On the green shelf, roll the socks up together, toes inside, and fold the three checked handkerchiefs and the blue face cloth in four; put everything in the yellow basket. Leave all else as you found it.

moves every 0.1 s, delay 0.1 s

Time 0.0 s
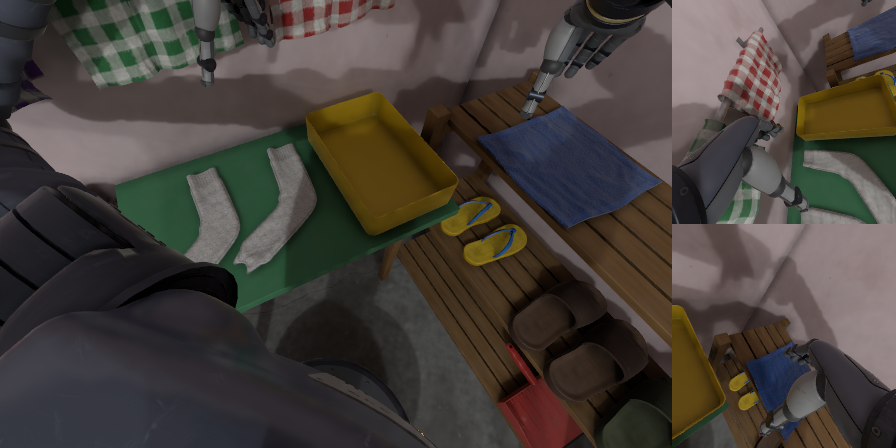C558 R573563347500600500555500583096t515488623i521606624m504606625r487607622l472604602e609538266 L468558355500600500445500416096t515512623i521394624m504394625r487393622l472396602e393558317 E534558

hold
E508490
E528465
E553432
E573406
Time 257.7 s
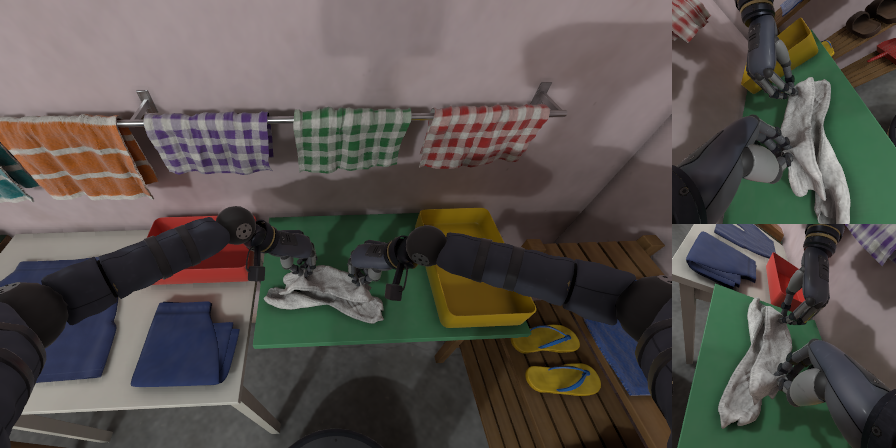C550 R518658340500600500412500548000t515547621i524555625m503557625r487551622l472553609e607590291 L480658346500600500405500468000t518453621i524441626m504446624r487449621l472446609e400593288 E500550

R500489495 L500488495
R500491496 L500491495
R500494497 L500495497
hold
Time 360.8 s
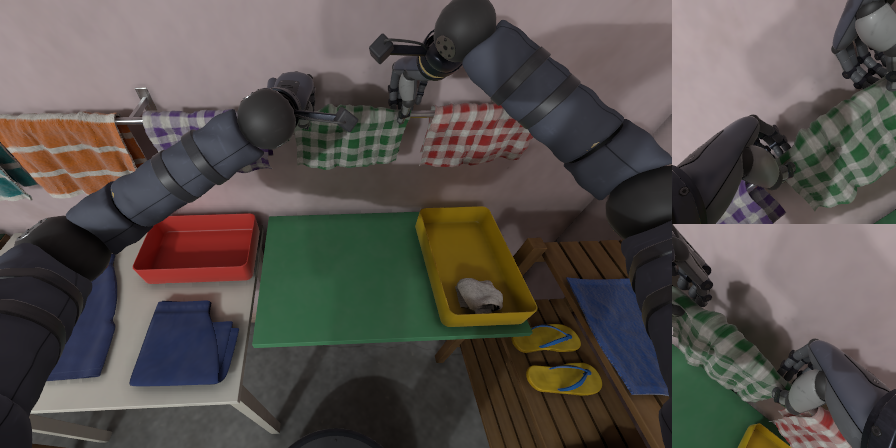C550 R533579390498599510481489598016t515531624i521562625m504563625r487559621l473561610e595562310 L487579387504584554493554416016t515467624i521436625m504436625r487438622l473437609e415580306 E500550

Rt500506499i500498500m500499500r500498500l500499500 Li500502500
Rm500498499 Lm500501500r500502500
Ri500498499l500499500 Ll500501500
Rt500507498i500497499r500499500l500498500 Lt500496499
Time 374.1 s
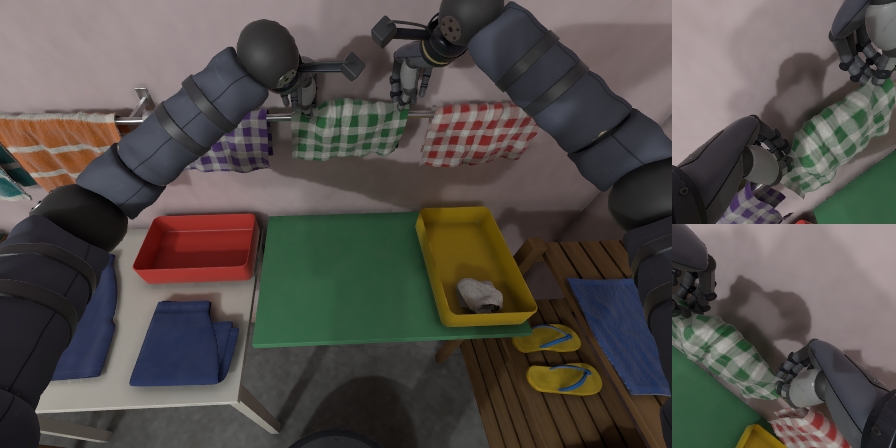C550 R533574390498599510480489597000t515541623i521556625m504557625r487552621l472553609e594559311 L488576386502596528492528404000t516459622i521444625m504443624r488446621l472446609e423571311 E500550

L500498498t500495498i499505498r500501500
L500497499i500505498
L500497500m500501500
L500497499
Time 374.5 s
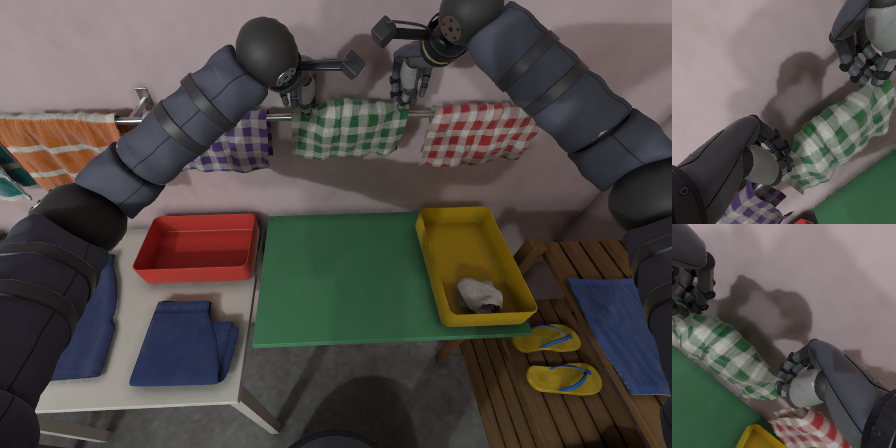C550 R533574390498599510480489597000t515541623i521556625m504557625r487552621l472553609e594559311 L488575386502596527492527404000t516459622i521445625m504444624r488447621l472446609e423571311 E500550

L500497499r500501500
L500497499
L500498499i499505499
hold
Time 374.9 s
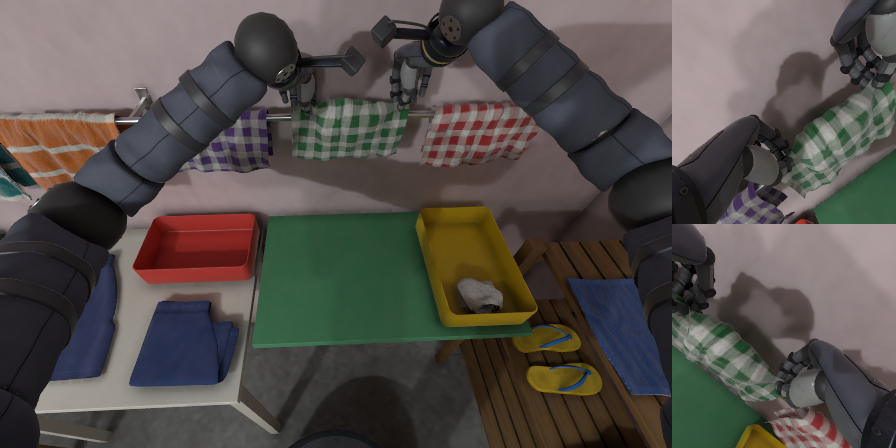C550 R533574390498599510480489597000t515541623i521556625m504557625r487552621l472553609e594559311 L488574385502596527492527404000t516459622i522446625m504444624r488448621l472446609e423570311 E500550

Lr500501500
Lt501494498i500505498m500501500l501501500
hold
hold
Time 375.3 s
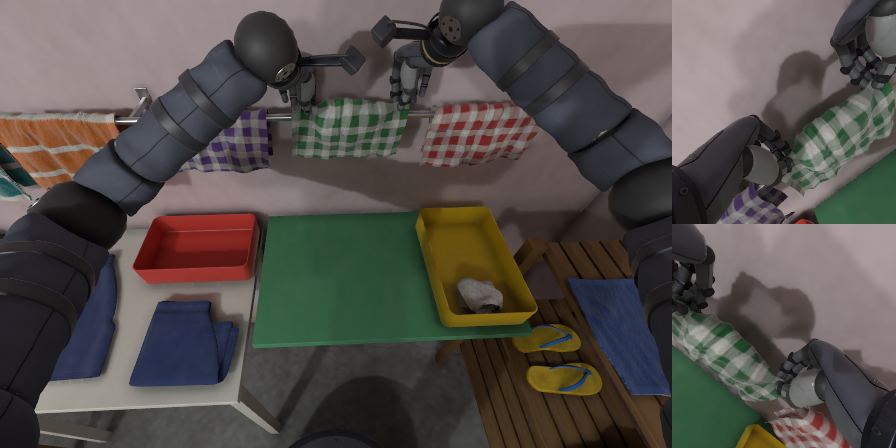C550 R533574390498599510480489597000t515541623i521556625m504557625r487552621l472553609e594559311 L488574385502596527492527404000t515460622i521446625m504444624r488449621l472447609e423570312 E500550

Li499505498r500501500
hold
R500497498t501508497i499494498m500497498 L499497499t501488496i499508497m500502499r500502499e497496500
R501492496502500500500t502515494i499491497m500495498 L499492497t502485494i499510496m500503498r500502499
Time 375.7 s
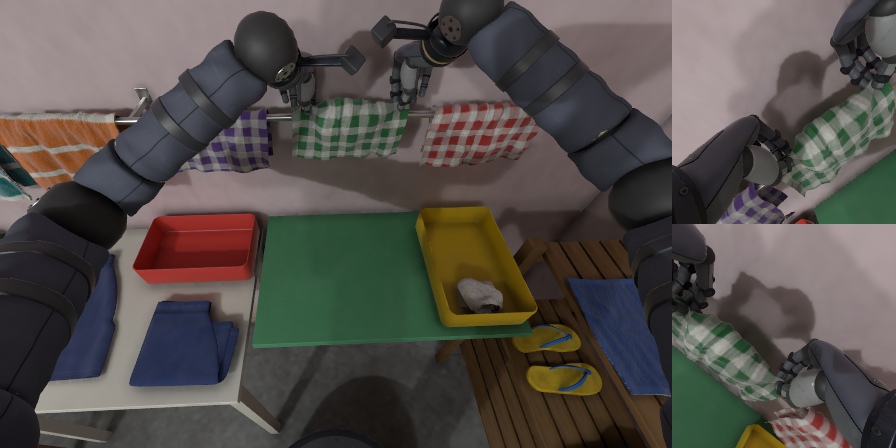C550 R533574390498599510480489597000t515541623i521556625m504557625r487552621l472553609e594559311 L488574385502596527492527404000t516460622i521446625m504445624r488450621l473447609e423570312 E500550

R501486492503500501500t502517493i499490496 L499486494t502484494i499511496
R501482487504500501500m500495498 L500481490m500503499
R502481483505501501500i500489496r500499500 L500480487501500500500
R502484480506501501500 L500483483502500500500i499513495m501504499l500501500
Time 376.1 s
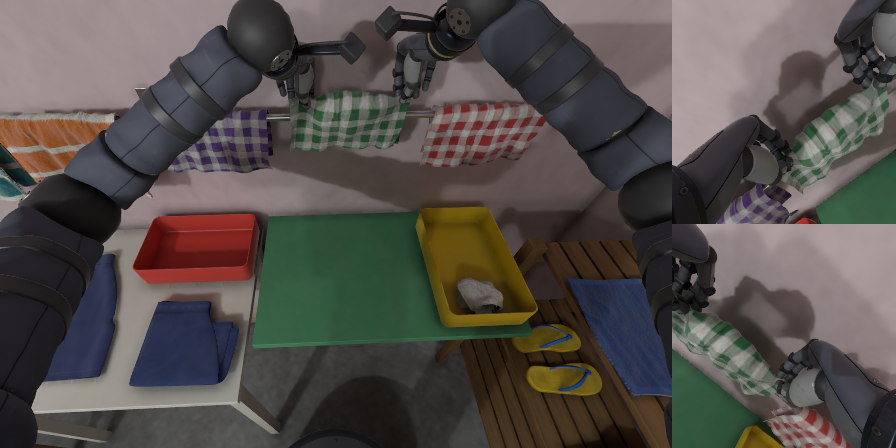C550 R533568386497599514480485597000t516543623i520556625m504556625r487552621l472553609e597558310 L488568383502596527492527404000t515459623i521445625m504446624r488451620l473447609e422567312 E500550

R502487478506500501500 L500487480502500500500t502484493
R502490476506500501500 L501489477503500500500
R502492475506500501500 L501492476503500499500l500501500
R501495475506500501500 L501495475503500500500
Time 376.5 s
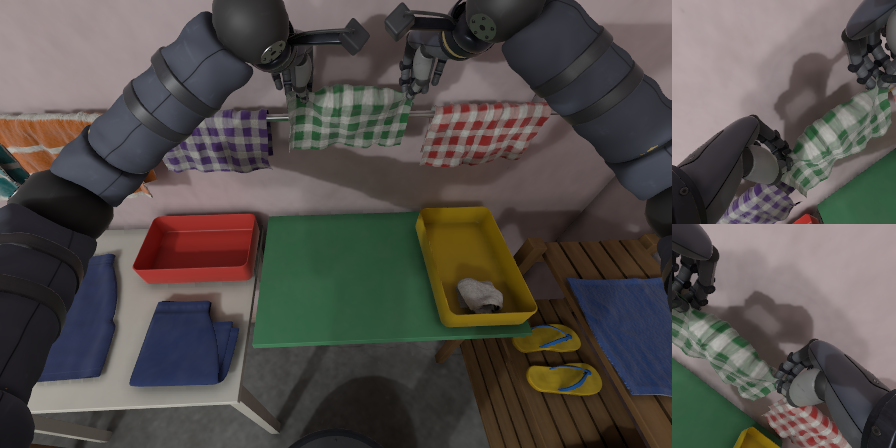C550 R534562377495597524481476595000t516544622i522556625m504554624r487551621l472553609e603559306 L488562375502595531492531405000t515459623i520445626m505446624r488452620l473448609e420566312 E500550

R501499475505500501500 L501499475502500500500e495500498
R501503475 L501503475
R501506475501499500500 L501506476
R501509476501499500500e511503490 L501509476
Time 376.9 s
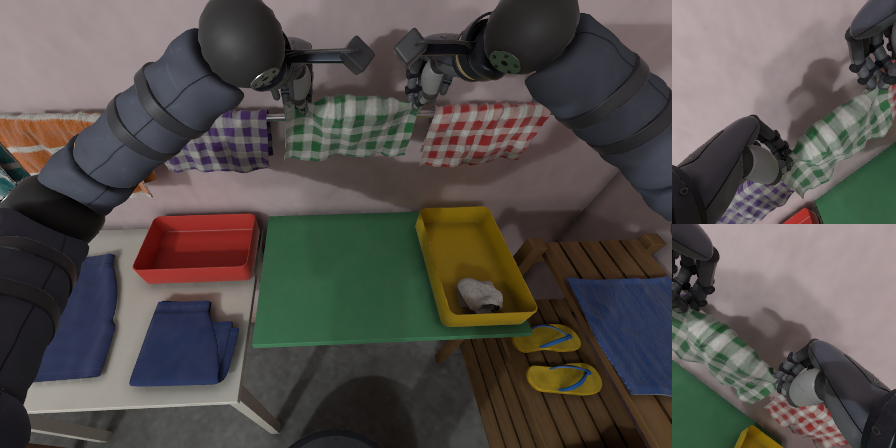C550 R535561366494595531482468593000t516544622i522556625m504554624r487551621l472553609e609561302 L489561364503594535493535406000t515459623i520445626m505446624r488452620l473449609e418567311 E500550

R501511477501500500500e511503490 L501511477
R501513478501500500500 L501513478
R501515480500500500500 L501515481
R501517484498500500500 L501518484498500500500
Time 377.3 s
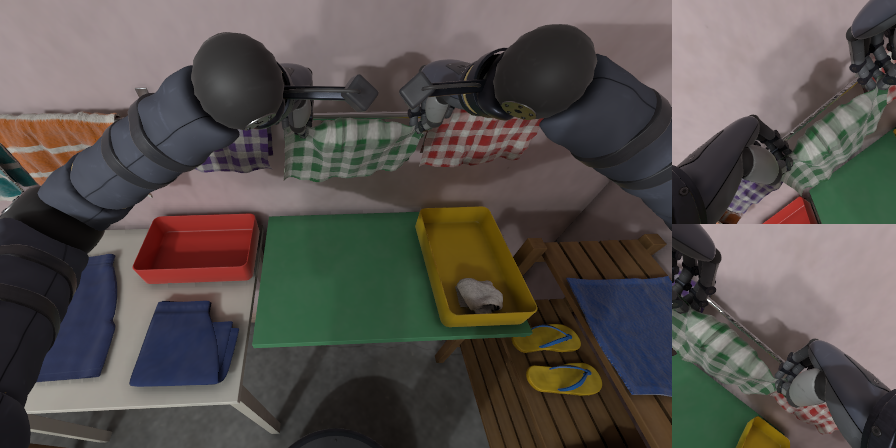C550 R535566356493594533481466592000t516544622i522556625m504554624r487551621l472553609e614563297 L489566353503594534493535406000t515459623i520445626m505446624r488452620l473449609e417571309 E500550

R500521488497500500500 L501520488496500501500
R500523491496500499500 L501523491496500501500
R500524492496500499500 L501524492496500500500
R500525493496500499500 L500525492496500500500
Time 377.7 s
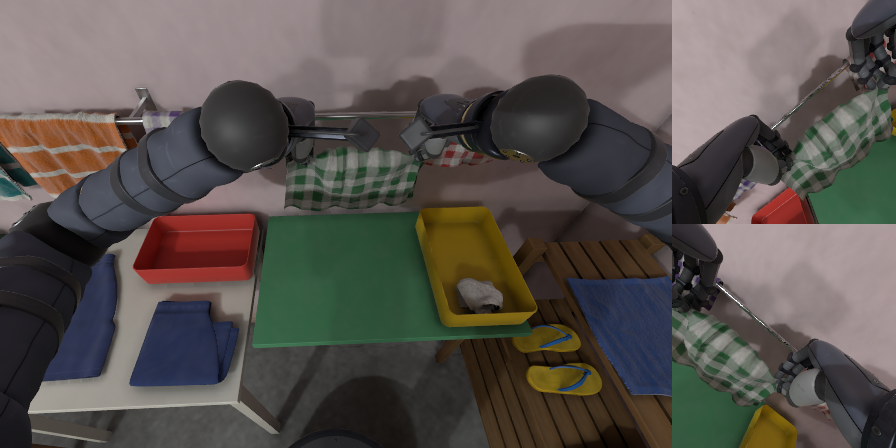C550 R535575350494595530481470593000t516544622i522556625m504554624r487551621l472553609e616567294 L490575347502595531492531405000t515459623i520445626m505446624r488452620l473449609e416576307 E500550

R500525492496500499500 L500525492496500501500e495510494
R500524492497500499500 L500524492496500501500
R501524493497500500500 L500524493496500500500
R501525493496500500500 L501525494497500500500
